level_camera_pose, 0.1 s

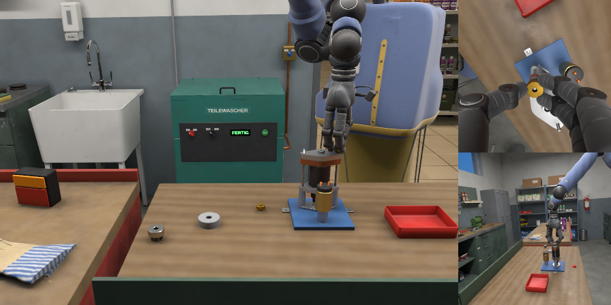R 291 372 1071, 0 100 0, -55 0 -83, 13, tips 0 -21 176, 15 14 178, -15 14 177. Base. Camera 578, -1 34 94, 100 2 0
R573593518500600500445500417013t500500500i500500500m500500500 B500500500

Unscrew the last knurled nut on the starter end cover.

R573592518501600500441501419014t500498500i500502500m500502500
